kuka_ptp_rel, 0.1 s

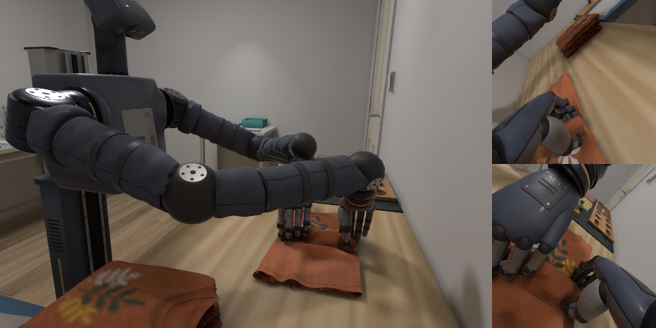R joints 72 8 -66 51 93 -72 -56, 627 27 18, 0 1 -100, 1 100 1, 41, tips 15 19 124, 21 75 126, 4 76 125, -13 73 121, -28 75 110. L joints 59 31 -62 97 85 -71 -35, 492 28 17, 1 -1 -100, 1 100 -1, 27, tips 15 -28 124, 21 -69 125, 4 -72 125, -13 -68 122, -28 -70 109. Torso joints 592. Base. Camera 593 -666 355, -28 93 -24, 96 29 1

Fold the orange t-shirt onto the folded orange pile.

R: PTP_REL {A1 -0.01, A2 0.05, A3 0.00, A4 0.09, A5 0.00, A6 0.01, A7 0.03}
R: GRIP(13.7)
R: SET_thumb({thumb_x 0.0, thumb_y 2.8, thumb_z -0.4})
R: SET_index({index_x 0.0, index_y -1.6, index_z -0.1})
R: SET_middle({middle_x 0.0, middle_y -1.5, middle_z 0.2})
R: SET_little({little_x 0.0, little_y -1.0, little_z 0.0})
L: GRIP(38.6)
L: SET_thumb({thumb_x 0.0, thumb_y 1.3, thumb_z 0.0})
L: SET_index({index_x 0.0, index_y -1.1, index_z 0.1})
L: SET_ring({ring_x 0.0, ring_y -1.3, ring_z 0.0})
L: SET_little({little_x 0.0, little_y -1.3, little_z 0.0})
